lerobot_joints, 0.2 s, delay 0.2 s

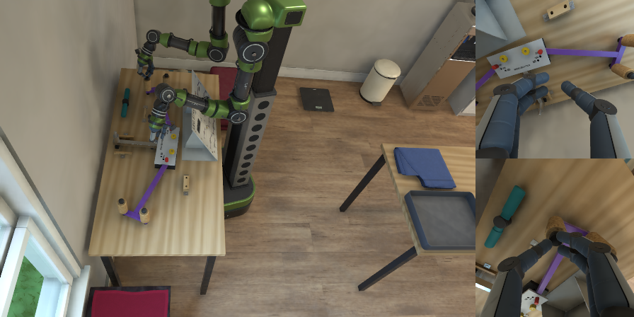R joints 31 -13 106 36 -73 115, 396 -337 953, 0 0 -100, -87 -49 0, 6, tips 0 -12 146, 12 11 147, -12 11 146. L joints -8 -6 124 -32 -92 -133, 445 229 1098, 0 -1 -100, 67 74 -1, 18, tips 0 18 145, 12 -17 146, -12 -17 147. Torso joints 831. Base. Camera 625 1260 2446, -30 -51 -81, -94 32 15
{"right_j1.pos": 30.8, "right_j2.pos": -13.3, "right_j3.pos": 105.8, "right_j4.pos": 35.6, "right_j5.pos": -73.2, "right_j6.pos": 115.3, "right_grip.pos": 5, "right_thumb_x.pos": 0.0, "right_thumb_y.pos": -12.4, "right_thumb_z.pos": 145.5, "right_index_x.pos": 11.5, "right_index_y.pos": 11.1, "right_index_z.pos": 146.6, "right_middle_x.pos": -11.5, "right_middle_y.pos": 10.9, "right_middle_z.pos": 146.2, "left_j1.pos": -7.6, "left_j2.pos": -6.0, "left_j3.pos": 123.7, "left_j4.pos": -31.7, "left_j5.pos": -92.0, "left_j6.pos": -132.7, "left_grip.pos": 14, "left_thumb_x.pos": 0.0, "left_thumb_y.pos": 18.3, "left_thumb_z.pos": 145.5, "left_index_x.pos": 11.5, "left_index_y.pos": -16.6, "left_index_z.pos": 146.5, "left_middle_x.pos": -11.5, "left_middle_y.pos": -16.8, "left_middle_z.pos": 146.7, "t1.pos": 831.4, "forward.pos": 0.0, "left.pos": 0.0, "turn_left.pos": 0.0}

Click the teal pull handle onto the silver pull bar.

{"right_j1.pos": 31.5, "right_j2.pos": -12.9, "right_j3.pos": 108.1, "right_j4.pos": 37.1, "right_j5.pos": -78.9, "right_j6.pos": 111.4, "right_grip.pos": 51, "right_thumb_x.pos": 0.0, "right_thumb_y.pos": -41.7, "right_thumb_z.pos": 145.5, "right_index_x.pos": 11.5, "right_index_y.pos": 40.0, "right_index_z.pos": 146.5, "right_middle_x.pos": -11.5, "right_middle_y.pos": 40.2, "right_middle_z.pos": 146.1, "left_j1.pos": -7.7, "left_j2.pos": -6.1, "left_j3.pos": 123.8, "left_j4.pos": -31.7, "left_j5.pos": -92.0, "left_j6.pos": -132.7, "left_grip.pos": 14, "left_thumb_x.pos": 0.0, "left_thumb_y.pos": 18.4, "left_thumb_z.pos": 145.5, "left_index_x.pos": 11.5, "left_index_y.pos": -16.7, "left_index_z.pos": 146.4, "left_middle_x.pos": -11.5, "left_middle_y.pos": -17.0, "left_middle_z.pos": 146.4, "t1.pos": 831.5, "forward.pos": 0.0, "left.pos": 0.2, "turn_left.pos": 0.0}
